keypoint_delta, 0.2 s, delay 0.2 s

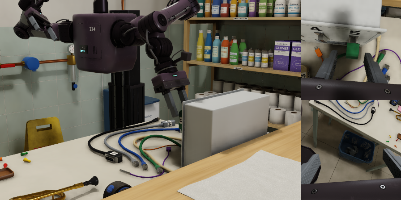R -458 60 1601, 53 65 -55, -37 -40 -84, 110. L 92 272 1041, 32 88 -35, -74 0 -68, 46. Camera 428, 0 22 98, 100 0 0

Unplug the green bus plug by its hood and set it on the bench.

R500500500500500499500500499 L508526490509501508491501492
